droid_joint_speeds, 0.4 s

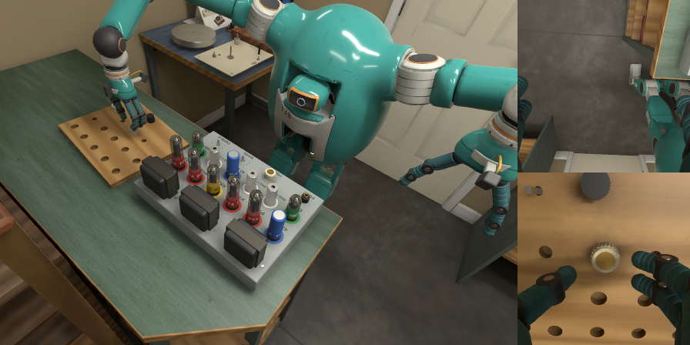R joints 96 90 -95 101 102 -71 -62, 449 -408 63, 0 1 -100, 0 100 1, 49, tips 0 -33 145, 12 32 147, -12 33 147. L joints 101 107 -64 114 -64 104 -56, 342 401 273, 0 0 -100, 0 -100 0, 126, tips 0 75 145, 12 -74 147, -12 -74 147. Torso joints 467. Base. Camera 824 298 650, -59 -35 -73, -61 79 11

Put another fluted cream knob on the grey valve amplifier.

[-0.06, -0.03, -0.06, 0.01, -0.05, 0.12, 0.02, 0.71, 0.000, 0.018, 0.000, 0.000, -0.016, 0.000, 0.000, -0.022, 0.000, 0.00, 0.00, 0.00, 0.00, 0.00, 0.00, 0.00, 0.00, 0.000, 0.000, 0.000, 0.000, 0.000, 0.000, 0.000, 0.000, 0.000, -0.001, 0.000, 0.000, 0.000]
